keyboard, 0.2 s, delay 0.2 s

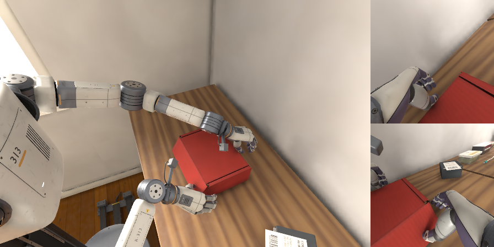R 30 687 344, 38 73 57, 82 1 -57, 72, tips 10 2 124, 21 90 126, 4 90 125, -12 90 122, -27 91 108. L 217 657 506, 24 97 2, -97 24 -8, 16, tips 15 -33 123, 21 -64 125, 4 -65 125, -12 -65 122, -28 -67 109. Camera 735, -4 69 72, 100 6 0

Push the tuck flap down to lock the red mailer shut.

R> d8 f1 w4 x14 thumb 3 2 0 L> z10 thumb 0 1 0
